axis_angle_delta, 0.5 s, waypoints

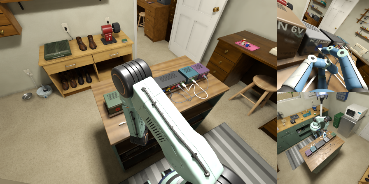R 444 -104 916, 73 -69 -2, -68 -73 3, 15, tips 0 28 102, 9 -1 142, -9 0 142. Base. Camera 43 176 1527, 60 -28 -75, -43 -90 0

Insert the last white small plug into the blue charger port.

position: 0.4 -0.2 -0.2; rotation: 0.14 -0.39 0.91 0.1; gripper: 1.4; thumb: 0.0 0.0 0.0; index: -1.7 -0.2 -1.0; middle: 1.7 -0.3 -1.0
base: 0.0 0.0 0.0
